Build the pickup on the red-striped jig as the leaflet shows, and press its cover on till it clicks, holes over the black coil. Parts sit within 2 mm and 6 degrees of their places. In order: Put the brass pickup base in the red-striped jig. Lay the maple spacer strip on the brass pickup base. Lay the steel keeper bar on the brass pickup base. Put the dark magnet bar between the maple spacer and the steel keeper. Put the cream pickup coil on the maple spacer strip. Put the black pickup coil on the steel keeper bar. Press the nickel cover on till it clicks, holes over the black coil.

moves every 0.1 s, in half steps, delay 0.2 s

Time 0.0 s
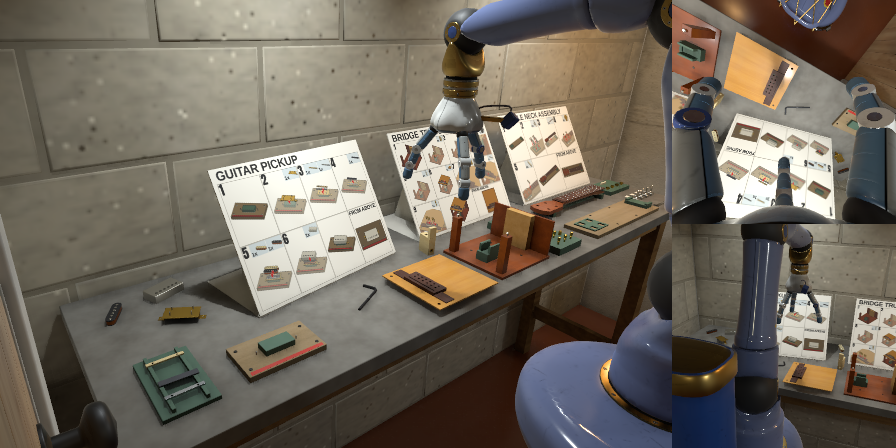C522 R553563469500600500417500445142t500418647i571541647m429541647e600492404

hold
B503503500
B510511500
B518521500
B527530500
B534537500
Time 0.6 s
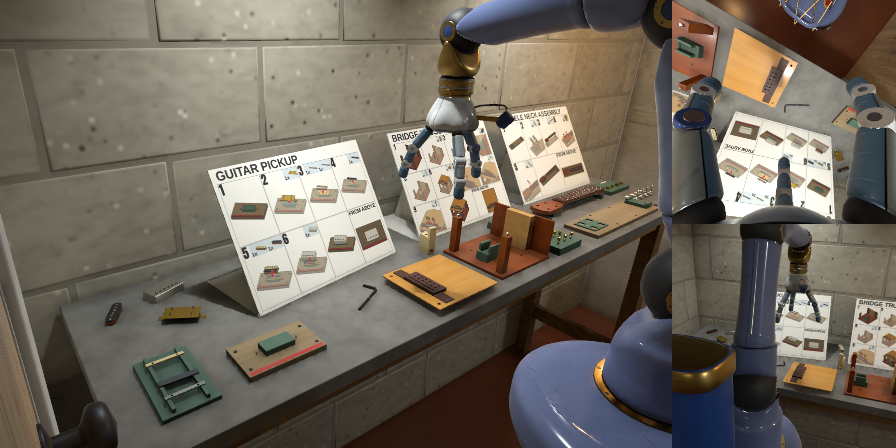C522 R549562470500600500417500445142t500418647i571541647m429541647e598492404

B538543500
B540546500
B540545500
B538542499
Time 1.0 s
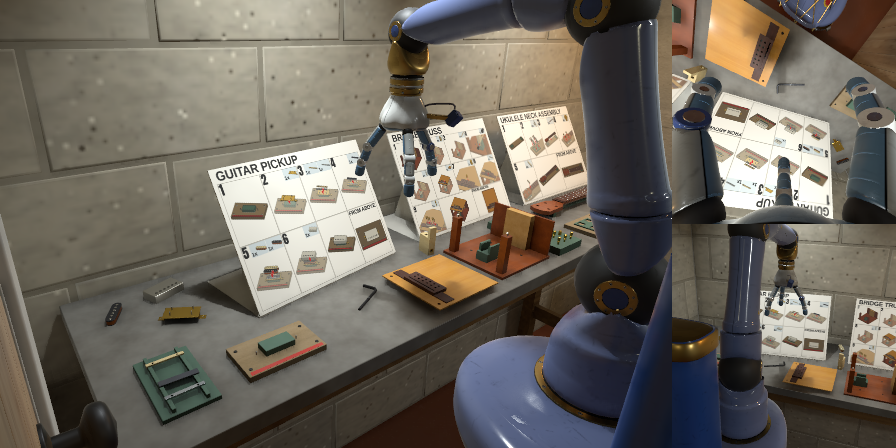C522 R526563473500600500417500445142t500418647i571541647m429541647e578492407

B533536499
B525528500
B516518500
B508509500
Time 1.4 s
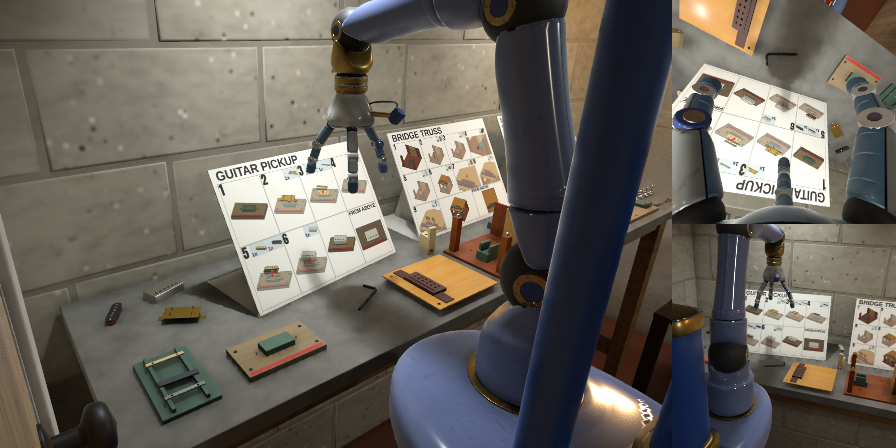C522 R504563476500600500417501445142t500418647i571541647m429541647e554492410

hold
hold
hold
hold
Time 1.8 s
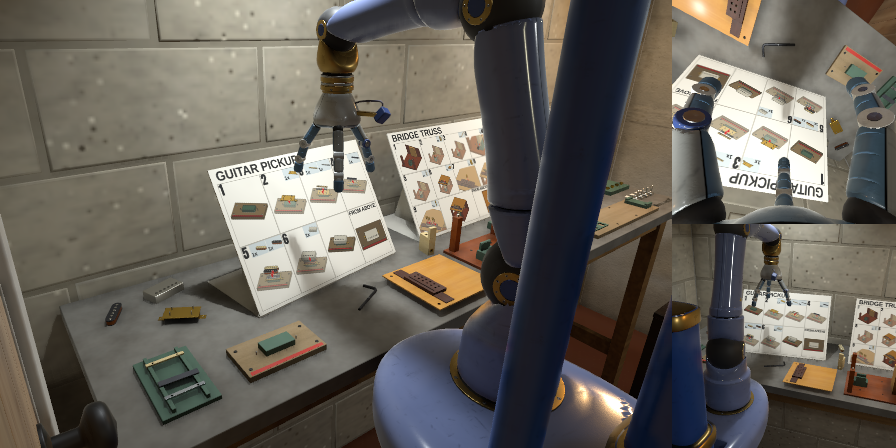C522 R500563477500600500417500445142t500418647i571541647m429541647e547492411

R494506492
R487512482t500503500i498499500m502499500
R474524468t500508500i493496500m507496500
R461536456t500512500i490494500m510494500
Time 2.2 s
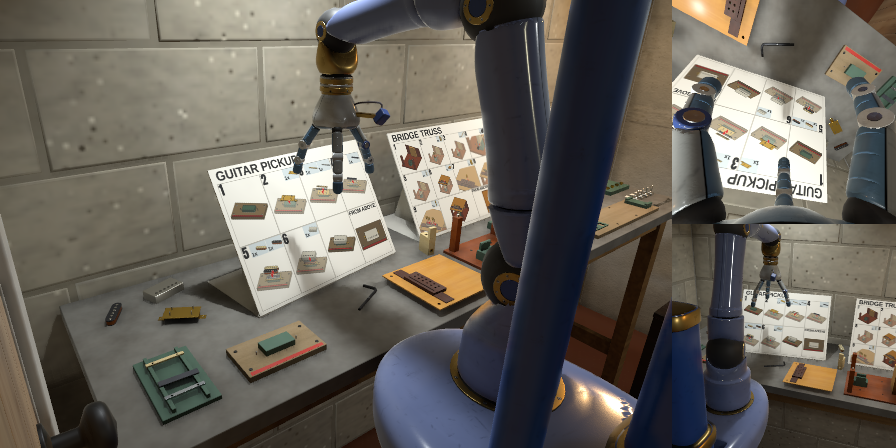C522 R499564475500600500417500445142t500418647i571541647m429541647e547492411

R447548439t500510500i491495500m509495500
R437558424500498500500t500508500i491495500m509495500
R432564417t500506500i491495500m509495500
R427566417498498501500t500505500i491495500m509495500
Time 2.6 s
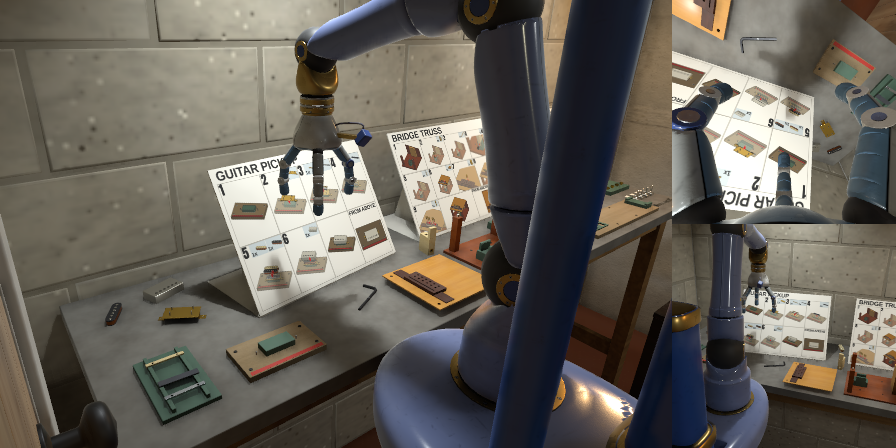C522 R489572465501600500417501445122t500431647i560534647m440534647e546492409

R423568426t500506500i491495500m509495500
R415570439499498503500t500507500i492495500m508495500
R403570460499496503500t500508500i497498500m503498500
R396568481t500508500i497498500m503498500
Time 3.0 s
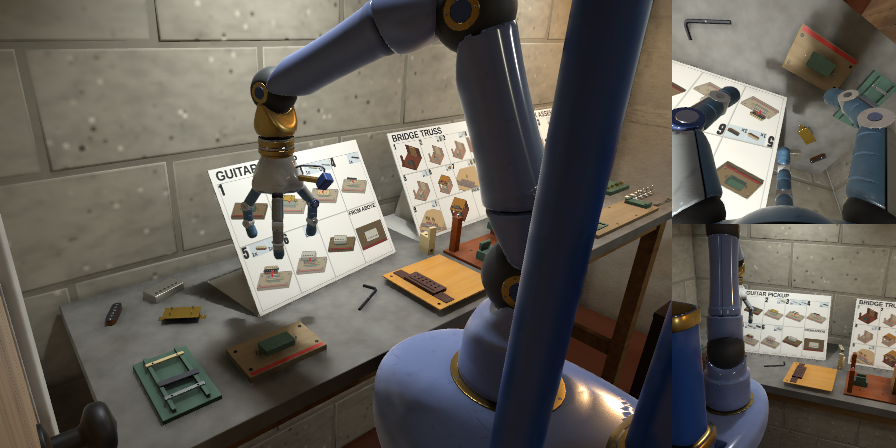C522 R473587448501600500417501444100t500439647i549528647m451528647e539494409

R392568496t500498500i496498500m504498500
R392568505499498503500t500505500i485492498m515492498
R394566511t500501500i499500500m501500500
R401560510t500504500e417576515
